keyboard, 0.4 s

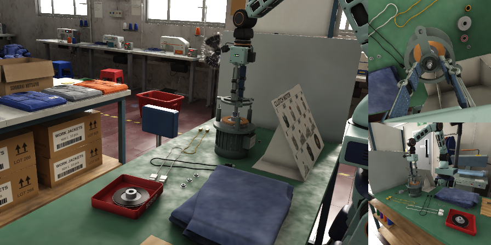R 222 271 1238, 0 100 0, 51 0 86, 47. Base. Camera 520, 1 31 95, 100 -5 0

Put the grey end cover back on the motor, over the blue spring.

> f9 s1 x9
